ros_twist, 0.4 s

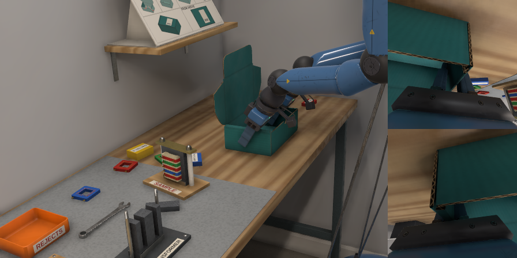R 453 -105 28, 51 1 -86, -2 100 0, 13. L 445 124 42, 51 1 -86, -3 100 0, 25. Base. Camera -144 1323 595, 51 -78 -36, -85 -52 -7

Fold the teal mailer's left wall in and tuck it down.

right_twist: {linear: {x: 0.000, y: 0.000, z: 0.000}, angular: {x: 0.00, y: 0.00, z: 0.00}}
right_gripper: {position: 0.000}
left_twist: {linear: {x: 0.000, y: 0.021, z: -0.032}, angular: {x: 0.11, y: -0.01, z: -0.01}}
left_gripper: {position: 0.028}
cmd_vel: {linear: {x: 0.000, y: -0.001}, angular: {z: -0.001}}
